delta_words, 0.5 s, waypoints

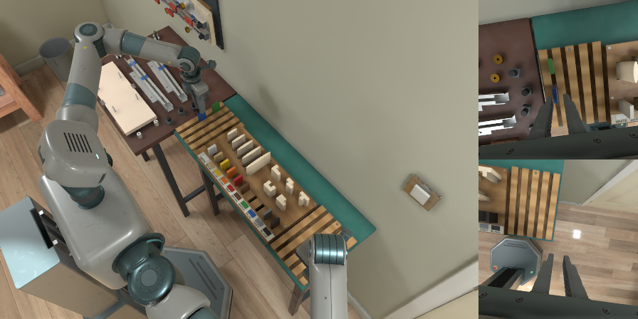R 140 1032 252, 0 100 0, 59 0 -81, 21. L -230 1130 971, 0 100 0, 59 0 -80, 23. Base. Camera 1200, -5 84 53, 100 6 0

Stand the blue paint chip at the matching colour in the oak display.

R right 0 L left 3 down 8 away 8 tipaway 0 B500500500
